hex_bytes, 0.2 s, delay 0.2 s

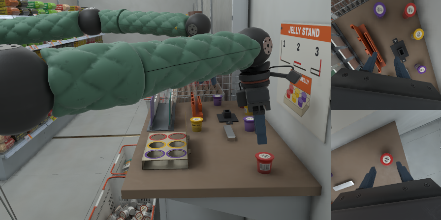R 215 278 668, 12 99 -5, -21 -2 -98, 58. L 147 234 1111, 16 98 15, 74 -2 -67, 48. Base. Camera 375, -2 29 96, 100 5 0

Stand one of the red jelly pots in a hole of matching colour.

80780E83C81F80778C797A3B78387F8487DD6BB7DB800800800
